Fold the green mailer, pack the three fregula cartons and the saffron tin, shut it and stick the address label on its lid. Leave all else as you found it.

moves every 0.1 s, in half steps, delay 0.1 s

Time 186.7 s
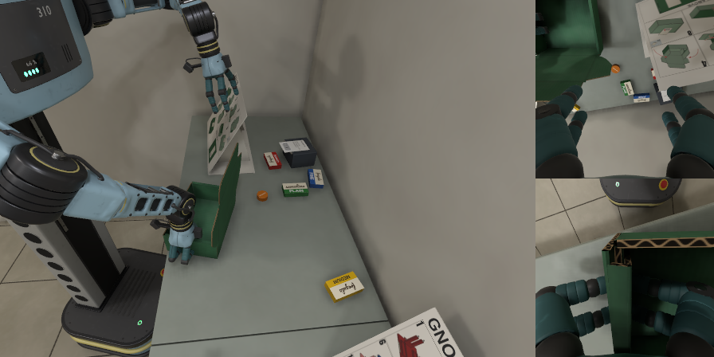C541 R453680366500600499515501599003t519490605i519509605m481509604r481490604e422571322 L476589449534594494515501599101t519558631i519442631m481442632r481558631e418535517

R498510500
hold
hold
Rt500509490
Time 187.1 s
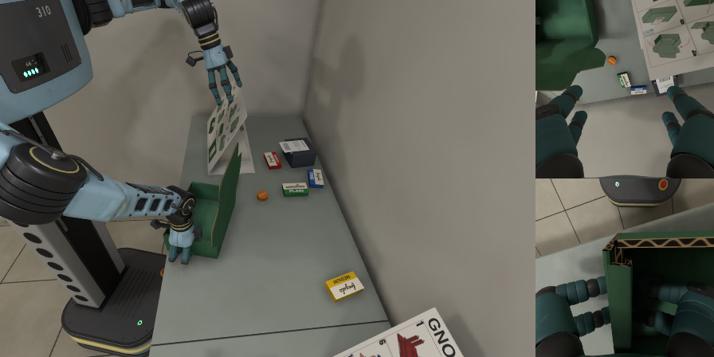C541 R453680366500600500515500599003t519490605i519509605m481509604r481490604e422571322 L477588451536593494515500599101t519558631i519442631m481442632r481558631e416535518

hold
L500502500
hold
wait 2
R509510485500504500500 L500500498
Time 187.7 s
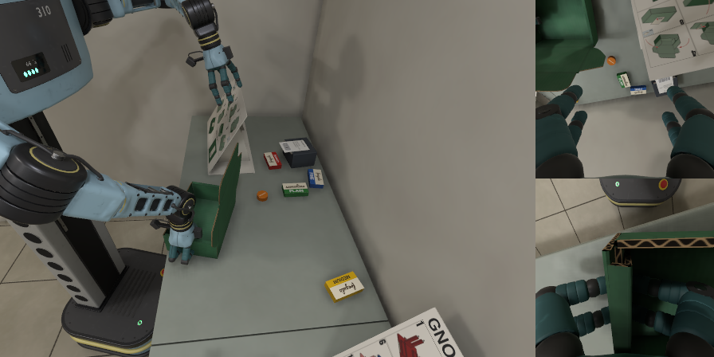C541 R453680366500600500515500599003t519490605i519509605m481509604r481490604e422571322 L477588451536593494515500599101t519558631i519442631m481442632r481558631e416535518

R520510470500508500500
R531510451500514500500
R538512437500518502500
R542512428500522502500t500510489r500513493
